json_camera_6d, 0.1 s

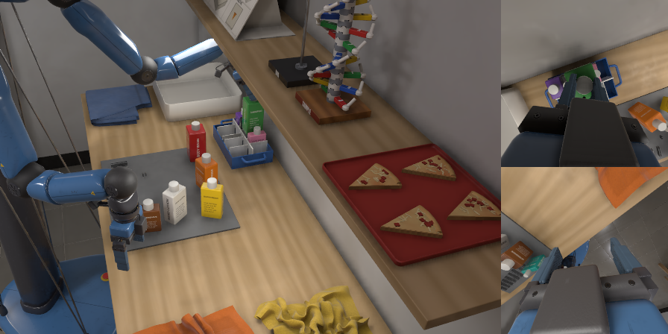R -307 215 1271, -4 80 59, -18 58 -80, 94. L 13 -274 1877, 41 78 48, -17 58 -79, 31. Base. Camera 1133, 4 -80 -59
{"right": {"position": [-0.307, 0.215, 1.271], "rotation": [0.982, 0.141, -0.124, -0.183, 0.576, -0.796], "gripper": 0.094}, "left": {"position": [0.013, -0.274, 1.877], "rotation": [0.895, -0.246, -0.373, -0.171, 0.582, -0.795], "gripper": 0.031}, "base": [0.000, 0.000, 0.000]}

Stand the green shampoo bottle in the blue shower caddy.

{"right": {"position": [-0.307, 0.215, 1.271], "rotation": [0.982, 0.140, -0.124, -0.183, 0.577, -0.796], "gripper": 0.094}, "left": {"position": [0.011, -0.263, 1.886], "rotation": [0.893, -0.248, -0.375, -0.171, 0.584, -0.793], "gripper": 0.000}, "base": [0.000, 0.000, 0.000]}
